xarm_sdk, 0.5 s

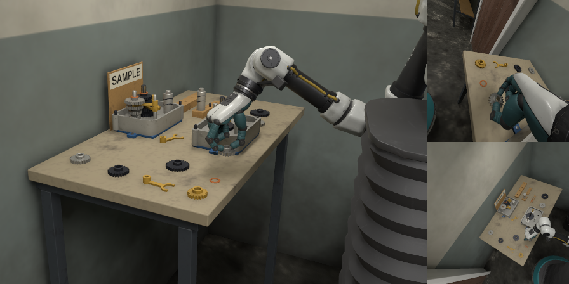R 446 -194 848, -6 7 -100, 76 65 0, 8, tips 18 30 107, 18 62 109, 6 44 63, -10 42 56, -22 42 51. Base. Camera 234 798 1261, 22 -91 -36, -97 -25 4
arm.set_servo_cartesian([446.4, -193.7, 848.2, 179.9, -5.1, 130.9])
arm.set_gripper_position(69)
arm.move_thumb(17.8, 30.4, 107.0)
arm.move_index(17.9, 61.8, 108.6)
arm.move_middle(6.3, 44.4, 62.8)
arm.move_ring(-9.9, 42.1, 56.2)
arm.move_little(-21.8, 41.5, 50.7)
base.move(0.0, 0.0, 0.0)

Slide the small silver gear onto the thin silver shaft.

arm.set_servo_cartesian([492.7, -280.1, 909.3, 173.5, 1.5, 121.4])
arm.set_gripper_position(0)
arm.move_thumb(19.0, 49.3, 96.8)
arm.move_index(22.3, 41.8, 95.6)
arm.move_middle(6.3, 43.9, 63.4)
arm.move_ring(-9.9, 42.6, 55.7)
arm.move_little(-21.4, 41.6, 50.6)
